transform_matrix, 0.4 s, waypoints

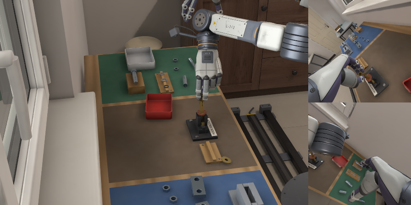R 560 -131 293, 0 0 -100, 100 0 0, 96, tips 15 -12 123, 21 106 124, 4 106 125, -13 107 122, -28 104 102. L 616 101 135, 0 0 -100, -20 -98 0, 7, tips 15 -36 124, 24 -57 125, 6 -58 125, -10 -43 56, -22 -41 51. Camera 910 1275 867, -10 -84 -53, -99 14 -3
right matrix: 0.001 1.000 0.000 0.560 1.000 -0.001 0.000 -0.131 0.000 0.000 -1.000 0.293; gripper: 0.096; thumb: 0.015 -0.012 0.123; index: 0.021 0.106 0.124; middle: 0.004 0.106 0.125; ring: -0.013 0.107 0.122; little: -0.028 0.104 0.102
left matrix: 0.980 -0.199 0.004 0.616 -0.199 -0.980 0.002 0.101 0.003 -0.002 -1.000 0.135; gripper: 0.007; thumb: 0.015 -0.036 0.124; index: 0.024 -0.057 0.125; middle: 0.006 -0.058 0.125; ring: -0.010 -0.043 0.056; little: -0.022 -0.041 0.051

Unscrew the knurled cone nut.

right matrix: 0.001 1.000 0.000 0.559 1.000 -0.001 0.001 -0.132 0.001 0.000 -1.000 0.293
left matrix: 0.942 -0.335 0.003 0.615 -0.335 -0.942 0.001 0.102 0.003 -0.002 -1.000 0.135; gripper: 0.000; index: 0.024 -0.056 0.125; middle: 0.006 -0.057 0.125; ring: -0.011 -0.042 0.056; little: -0.021 -0.041 0.051
